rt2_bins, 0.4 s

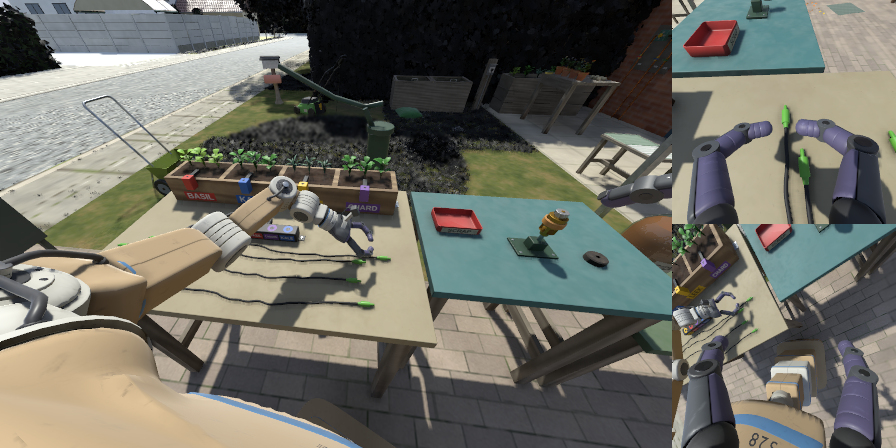R 360 -179 1218, 37 24 -90, -13 -94 -31, 126, tips 0 -74 146, 0 74 147. L 549 160 860, 32 -77 -56, -92 -38 0, 24, tips 0 21 130, 0 -20 130. Base. Head 29 42. Camera 96 40 1360, 65 35 -67, 48 -88 0

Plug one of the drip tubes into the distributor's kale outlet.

0 128 128 128 128 128 128 0 128 128 128 128 128 128 134 110 102 128 128 126 206 128 128 128 128 128 128 128 128 128 128 128
